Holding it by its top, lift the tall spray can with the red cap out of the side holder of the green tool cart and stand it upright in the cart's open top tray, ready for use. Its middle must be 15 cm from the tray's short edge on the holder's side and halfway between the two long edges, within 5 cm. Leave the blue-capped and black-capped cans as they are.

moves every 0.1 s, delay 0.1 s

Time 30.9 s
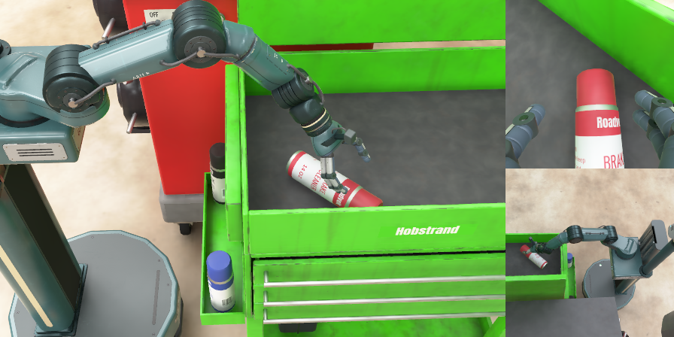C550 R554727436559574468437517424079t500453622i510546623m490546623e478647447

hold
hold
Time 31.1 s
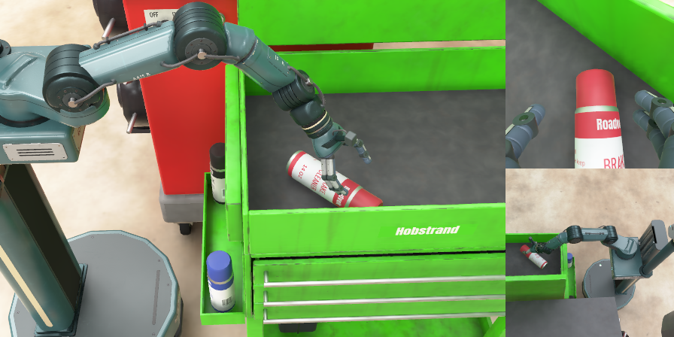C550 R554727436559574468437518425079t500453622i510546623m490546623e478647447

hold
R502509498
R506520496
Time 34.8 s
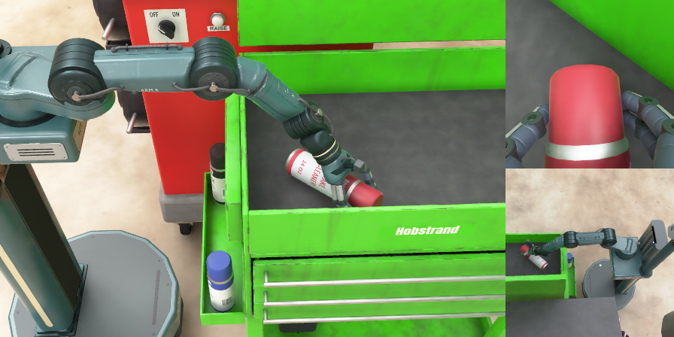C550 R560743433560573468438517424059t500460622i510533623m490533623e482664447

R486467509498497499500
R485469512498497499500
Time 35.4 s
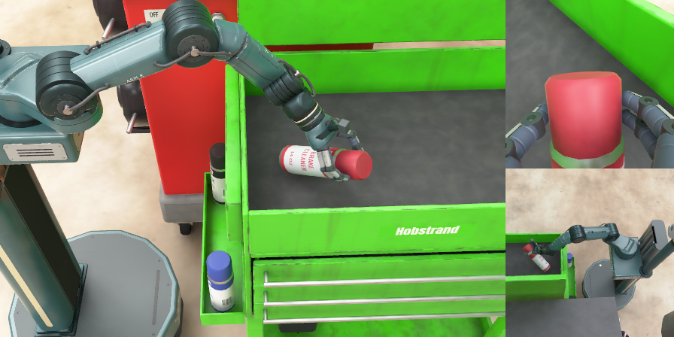C550 R550721441565569468444514418060t500459622i510533623m490533624e471642448

R478477518497498500500
R477479518497498500500
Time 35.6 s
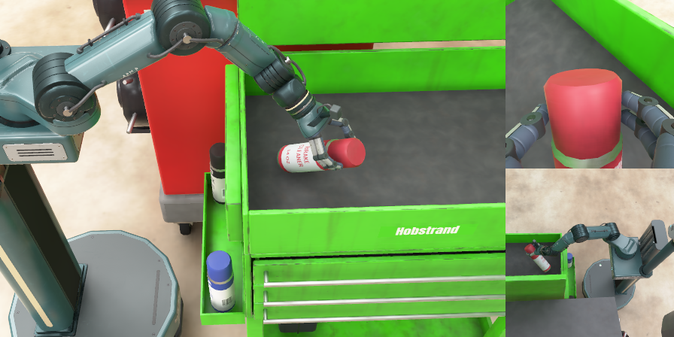C550 R547717444566568468446513417059t500459622i510533623m490533624e469639449

R477481518497498500500
R476482519496499500500
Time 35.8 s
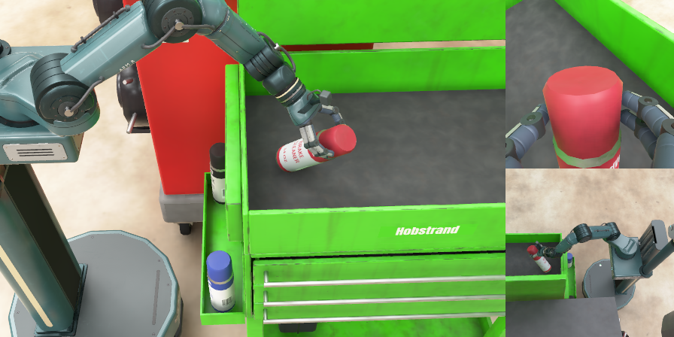C550 R541711449567567467447510416059t500459622i510533623m490533624e464633452

R475484520496499500500
R475486521497499500500
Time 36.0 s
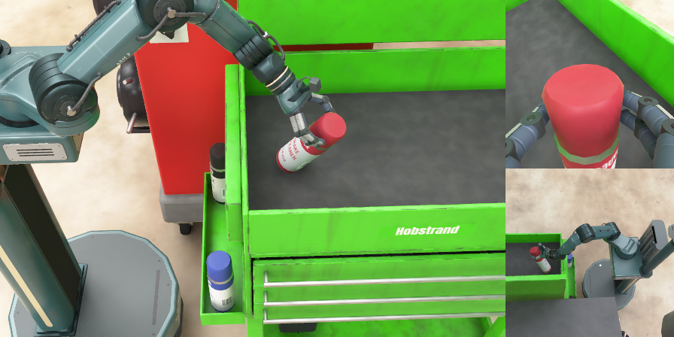C550 R537709452567566466448508415059t500459622i510533623m490533624e462631453

R474488521497499500500
R474489521496499500500
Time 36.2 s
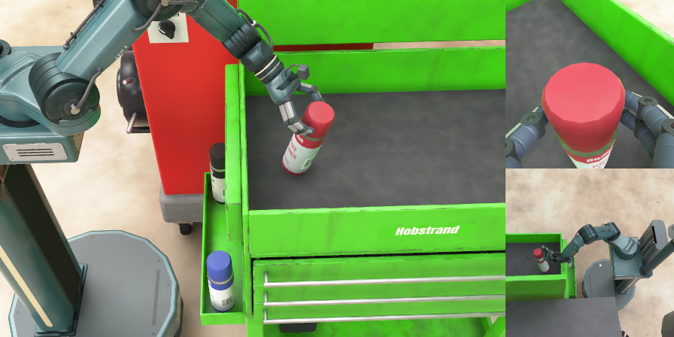C550 R530705458567565464449506414059t500459622i510533623m490532624e457627457

R474491522496500500500
R477493519497500500500
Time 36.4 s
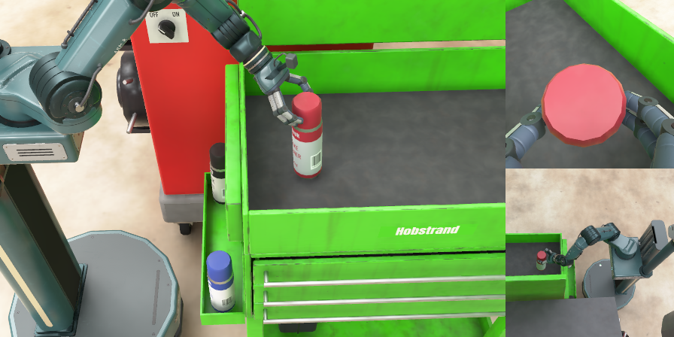C550 R525703463568563463450503414059t500459622i510533623m490532624e454625461

R482495514497500500500
R488497507
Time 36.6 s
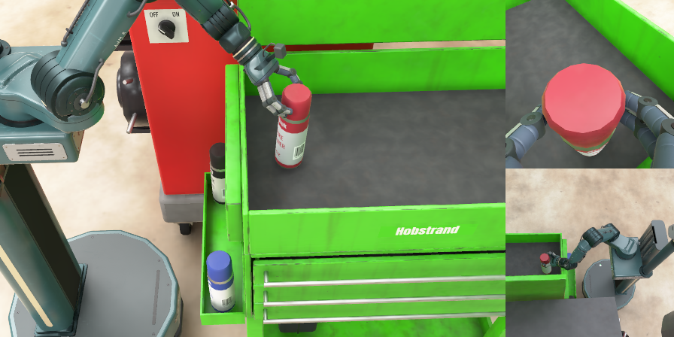C550 R520702467568563461450501413059t500459622i510533623m490532623e452624464

hold
hold
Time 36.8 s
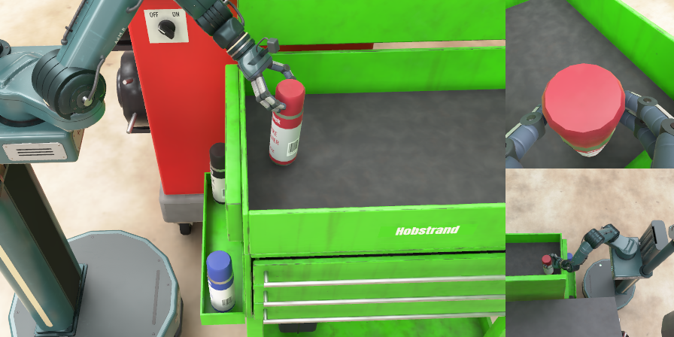C550 R518702469568562461450500414059t500459622i510532623m490532623e451624464

hold
hold
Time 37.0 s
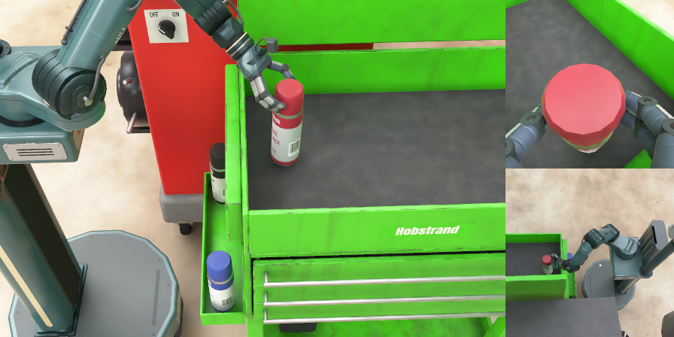C550 R518702468568562461450500414059t500459622i510532623m490532623e451624464

R508498501500496499500t500519498i500485497m500486497
R518497503499492499500t500526496i500480496m500481496
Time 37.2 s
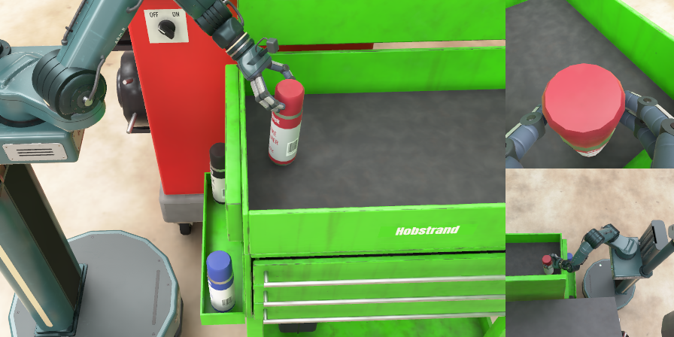C550 R518702468568562461450500414059t500459622i510532623m490532623e451624464

R526497503499489499500
R529498503499488499500t500527496i500480496m500480496
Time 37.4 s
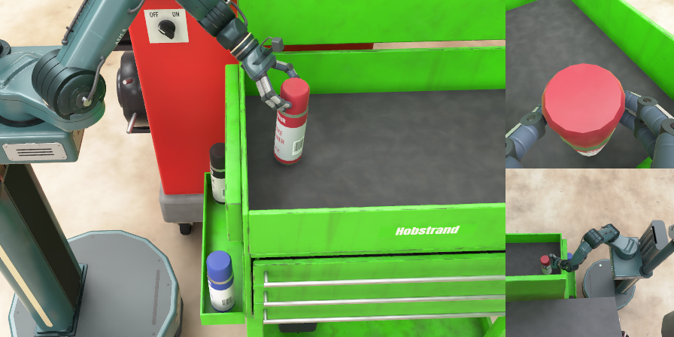C550 R524702470571561465457499410058t500459622i510532623m490532623e454625463

R523504502499490499500
R514510502500493499500
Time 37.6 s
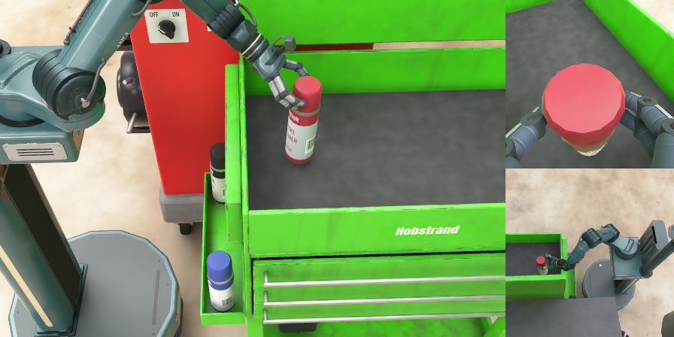C550 R531702471574561471465499406058t500460622i510532623m490532623e457627462

R505512501e506515499
R500510500
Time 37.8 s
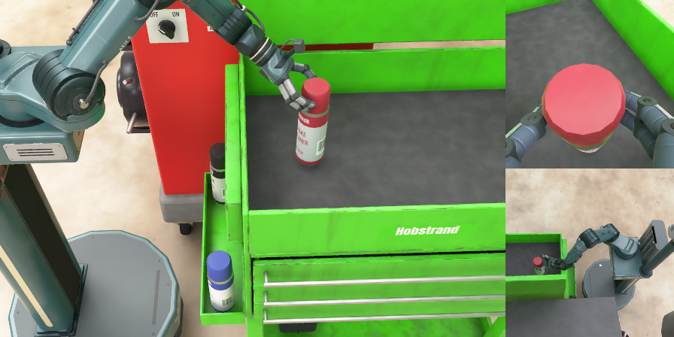C550 R533705471575560474469499405058t500460622i510532623m490532623e458630462

R498505498
hold
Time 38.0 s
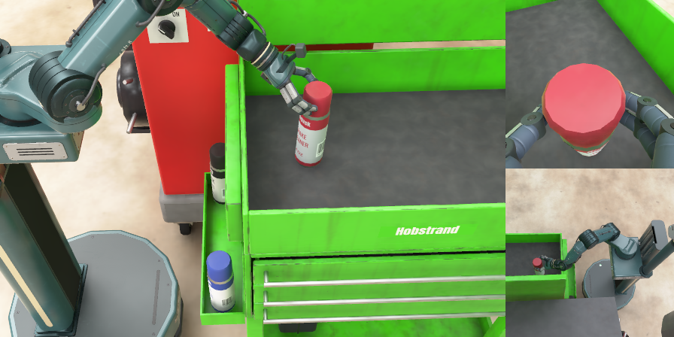C550 R534707471576560474469499405058t500460622i510532623m490532623e458631462

hold
hold
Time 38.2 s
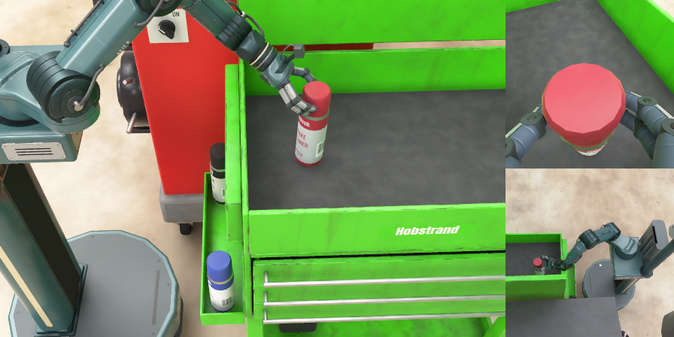C550 R533707471576560474469499405058t500460622i510532623m490532623e458631462

R499503499500500501500t500514499i500490498m500490498
Rt500499500i500499500m500499500
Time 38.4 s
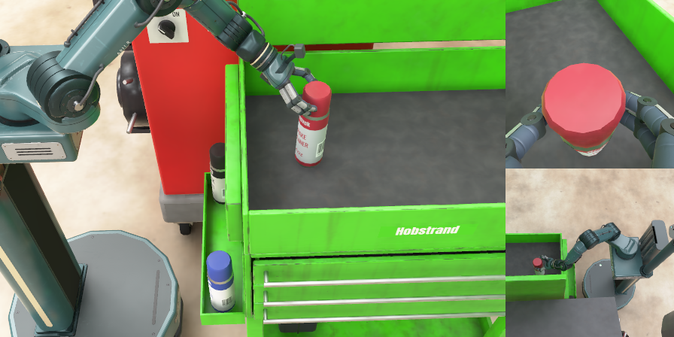C550 R533707471576560474469499405058t500460622i510532623m490532623e458631462

Rt500498500i500501500m500501500
R498502498t500498500i500503500m500503500
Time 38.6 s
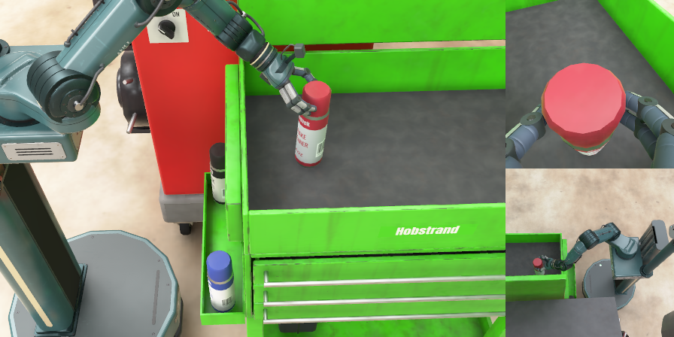C550 R533707472576560475469499405059t500459622i510533623m490532623e458631462

Rt500498500i500504500m500504500
R496498499t500493500i500511500m500512500
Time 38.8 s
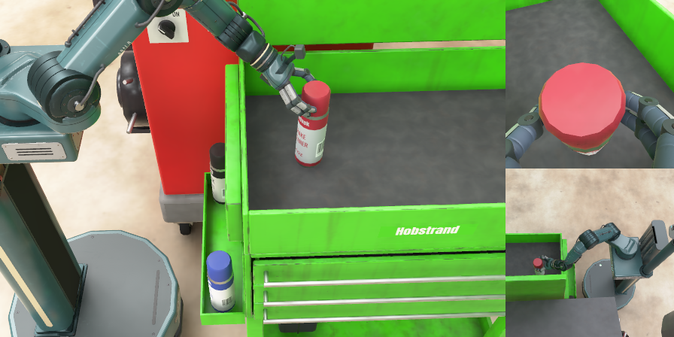C550 R533708472575560474469499405063t500456622i510534623m490533623e458632462

R490491502t500484500i500518500m500519500
R482482505t500480499i500524500m500524500
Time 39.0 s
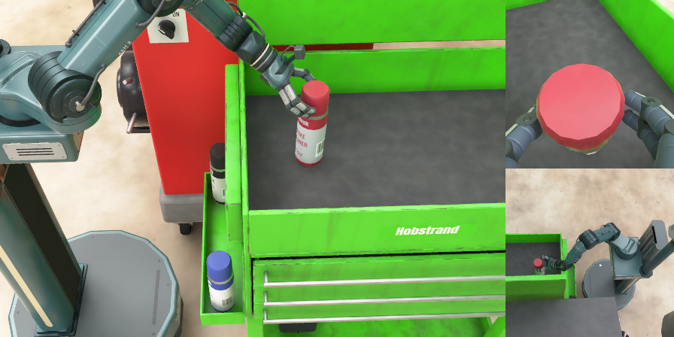C550 R532707472575561474469499405074t500452622i510540623m490540623e457630462

R474473508t500487500i500515501m500515501
R469467509t500495500i500511499m500511499
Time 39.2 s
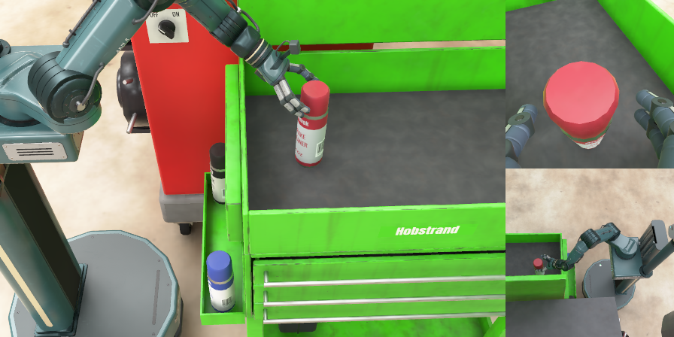C550 R529704473576560475469499405096t500441622i510551624m490552624e455628462

R467466510
R469469509
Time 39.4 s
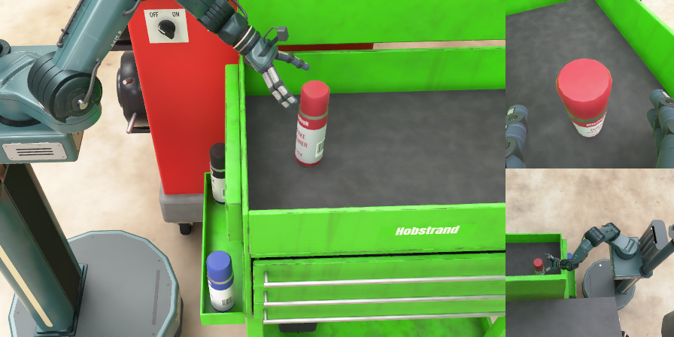C550 R522697475576560475469499405106t500436622i510560624m490560624e449622461

R477476507
R485484504
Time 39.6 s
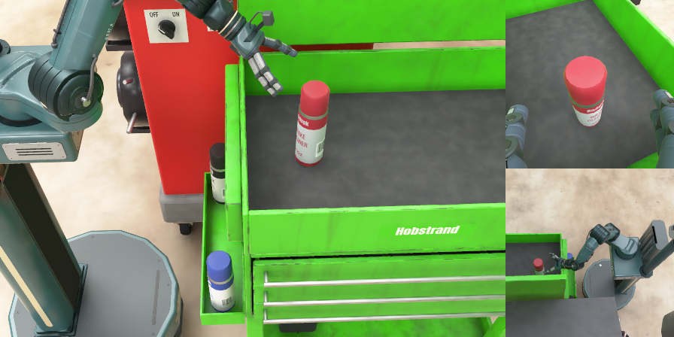C550 R515690477576560475469499405106t500436622i510562623m490562623e444617460

R492492501
hold
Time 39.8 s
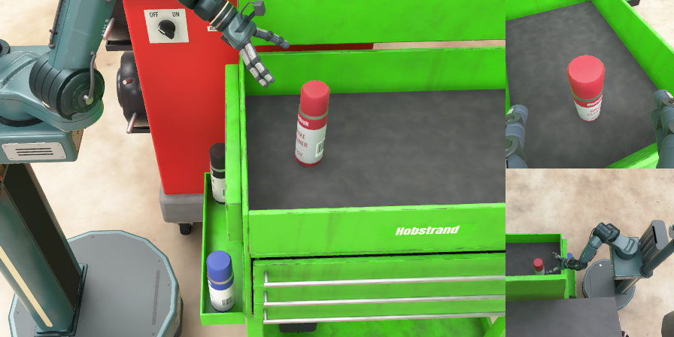C550 R512686478575560475469499405106t500436622i510562623m490562623e441615459

R499499499
hold
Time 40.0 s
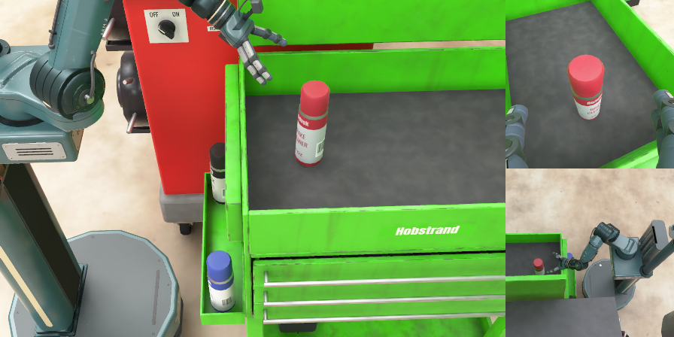C550 R512685479575561475469499405106t500436622i510562623m490562623e440614459

hold
hold
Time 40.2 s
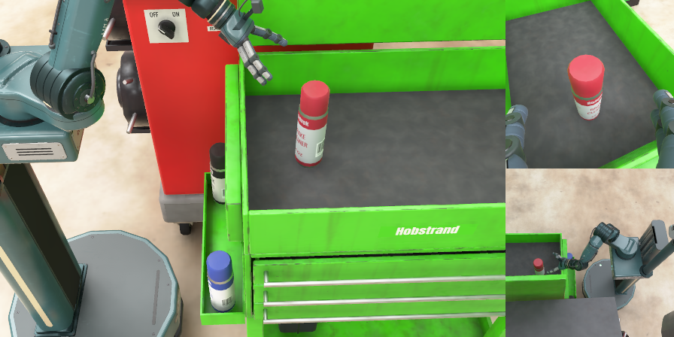C550 R512685479575561475469499405106t500436622i510562623m490562623e440614459

hold
hold
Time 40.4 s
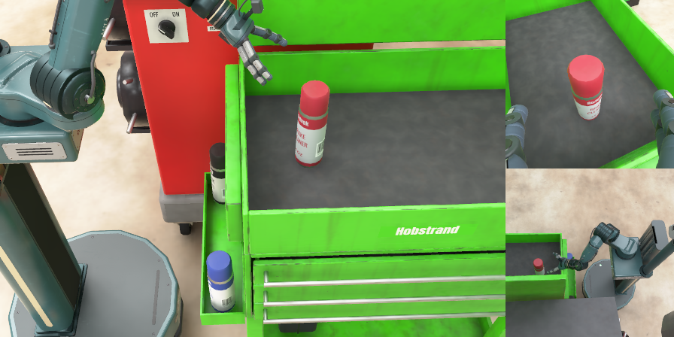C550 R512685479575561474469499405106t500436622i510562623m490562623e440614459

hold
hold
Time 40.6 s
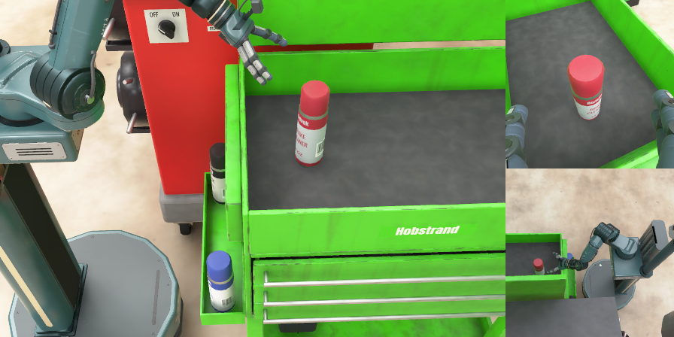C550 R512685479575561474469499405106t500436622i510562623m490562623e440614459

done
